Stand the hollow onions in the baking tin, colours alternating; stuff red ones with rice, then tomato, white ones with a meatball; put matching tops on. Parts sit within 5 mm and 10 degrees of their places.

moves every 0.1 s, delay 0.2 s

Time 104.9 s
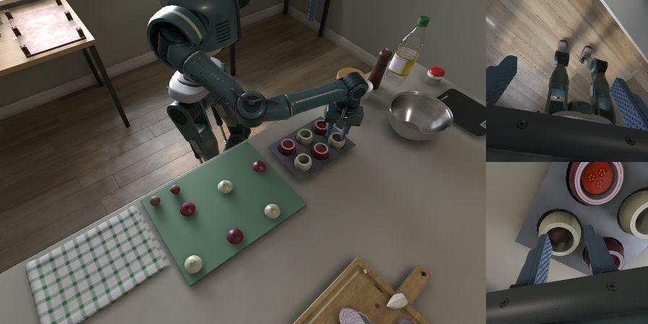C554 R576695417500600500402500519039e505647404 L564632509500600499459499409110e561592583

R448497481500497501500
R447499481500497501500
R448500481501497501500e451503476
R447501480501497501500
R448501481500497501500
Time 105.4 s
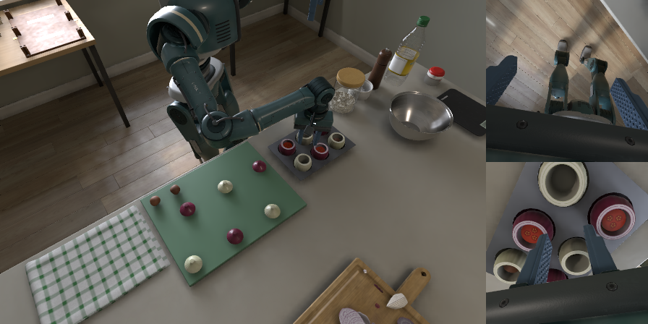C554 R550693408500600499401500515039e482650387 L564632509500600499459499409110e561592583

R448500481500497500500
R449500481
R448501481501498501500
R448501481500497501500
R448501481500497501500
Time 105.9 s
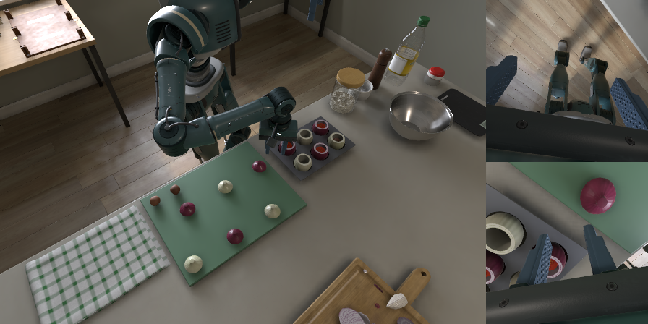C554 R522693398501600500401501510039e453646378 L564632509500600499459499409110e561592583

R448500482501497500500
R449500482501498500500
R449500482500498500500
R449501481500498501500
R449501481500498500500
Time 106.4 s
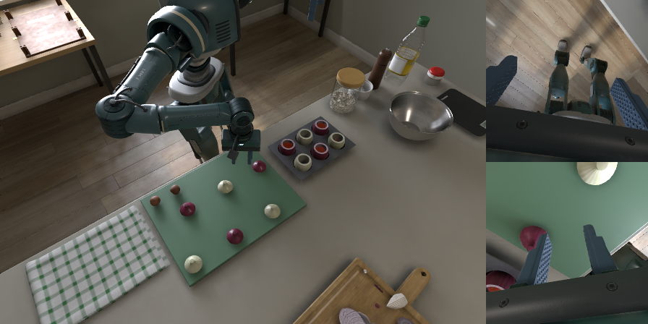C554 R495693389500600500400500505039e423628380 L564632508500600499459499409110e561592583

R449501481500498500500e462459529
R449500481500497500500
R449501481501497500500
R450503481501498500500
R453505482500498500500
